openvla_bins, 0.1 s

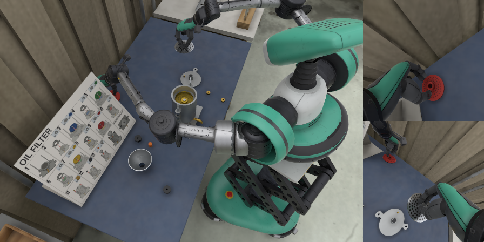R 13 -344 1182, -1 54 84, -92 -33 20, 4, tips 16 37 124, 24 54 125, 6 59 125, -10 43 56, -22 42 51. L -338 -137 1235, 1 53 85, 93 30 -20, 37, tips 15 -20 124, 24 -73 125, 6 -73 126, -10 -40 66, -21 -39 60. Base. Camera 1810, -1 -52 -85

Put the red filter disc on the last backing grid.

127 139 111 128 128 128 0 128 128 128 128 128 128 128 128 128 128 128 128 128 128 128 128 128 128 128 128 128 98 128 128 128 128 128 128 128 128 128 128 128 128 128 128 128 128 128 128
